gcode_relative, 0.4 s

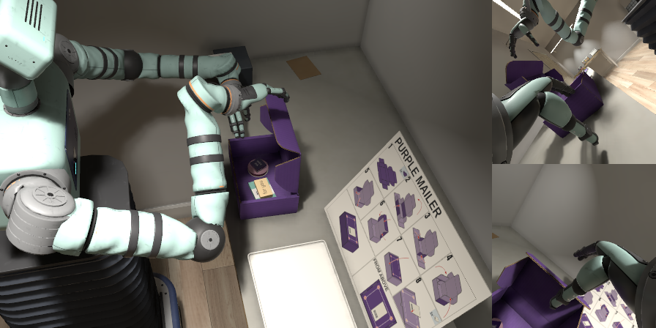R 525 41 1141, 41 24 -88, 89 9 44, 81, tips 13 -10 103, 18 87 105, 3 89 105. L 482 209 902, 3 -56 -83, -3 83 -56, 81, tips 13 10 103, 18 -85 105, 3 -90 105. Base. Camera 305 -824 1956, 13 65 -75, 98 -20 0

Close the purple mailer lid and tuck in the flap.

T1 G91 G1 X29.3 Y34.8 Z-15.5 A-0.9 B15.4 C0.2 S80.6
T2 G91 G1 X0.0 Y0.0 Z0.0 A0.0 B0.0 C0.0 S70.0
T2 M100 (middle) 0.1 0.2 1.5
